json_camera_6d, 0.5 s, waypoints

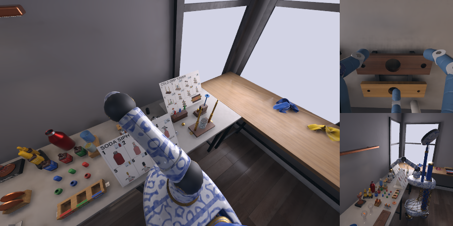R -296 117 854, 1 66 75, -100 6 -4, 106, tips 0 -61 147, 53 30 146, -53 31 147. Base. Camera 789, 0 -67 -75
{"arm": {"position": [-0.296, 0.117, 0.854], "rotation": [0.076, 0.746, -0.662, -0.997, 0.063, -0.043], "gripper": 0.106, "thumb": [0.000, -0.061, 0.147], "index": [0.053, 0.030, 0.146], "middle": [-0.053, 0.031, 0.147]}, "base": [0.000, 0.000, 0.000]}

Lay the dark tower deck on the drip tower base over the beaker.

{"arm": {"position": [-0.291, 0.125, 0.879], "rotation": [0.076, 0.747, -0.661, -0.997, 0.056, -0.051], "gripper": 0.106, "thumb": [0.000, -0.061, 0.147], "index": [0.053, 0.030, 0.146], "middle": [-0.053, 0.031, 0.147]}, "base": [0.000, 0.000, 0.000]}
